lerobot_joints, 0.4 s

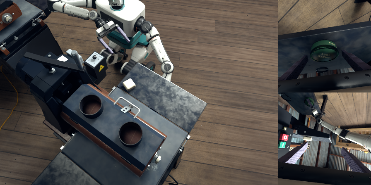R joints 112 21 -83 127 -123 33 -118, 304 200 886, 19 93 -31, -98 20 0, 128. L joints 53 61 -77 53 102 -27 -20, 606 569 421, 61 0 -79, 0 100 0, 128. Torso joints 30. Camera 919 786 1914, -36 -26 -90, -58 81 0
{"right_j1.pos": 111.5, "right_j2.pos": 20.6, "right_j3.pos": -83.5, "right_j4.pos": 127.0, "right_j5.pos": -122.9, "right_j6.pos": 33.3, "right_j7.pos": -117.7, "right_grip.pos": 100, "left_j1.pos": 53.2, "left_j2.pos": 61.2, "left_j3.pos": -77.2, "left_j4.pos": 53.0, "left_j5.pos": 101.6, "left_j6.pos": -27.0, "left_j7.pos": -19.9, "left_grip.pos": 100, "t1.pos": 29.6}

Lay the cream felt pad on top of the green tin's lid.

{"right_j1.pos": 111.5, "right_j2.pos": 20.6, "right_j3.pos": -83.5, "right_j4.pos": 127.0, "right_j5.pos": -122.9, "right_j6.pos": 33.4, "right_j7.pos": -117.7, "right_grip.pos": 100, "left_j1.pos": 49.4, "left_j2.pos": 80.5, "left_j3.pos": -80.1, "left_j4.pos": 79.1, "left_j5.pos": 92.9, "left_j6.pos": -21.1, "left_j7.pos": -5.0, "left_grip.pos": 100, "t1.pos": 29.6}
